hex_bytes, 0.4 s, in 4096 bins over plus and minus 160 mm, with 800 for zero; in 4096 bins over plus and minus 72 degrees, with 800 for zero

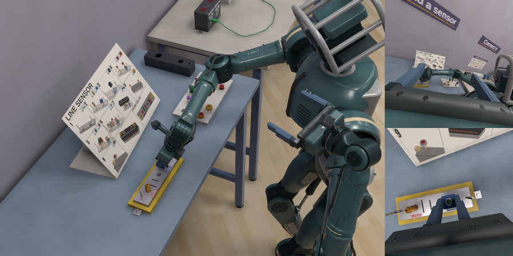R -178 1319 1111, -39 90 20, 43 -1 90, 29. L 187 856 862, -65 7 75, 73 -20 65, 110. Base. Camera 1388, -4 72 69, 100 6 0

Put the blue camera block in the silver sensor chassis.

7E080683E80B7F7805FFF800800800800800800000800800800
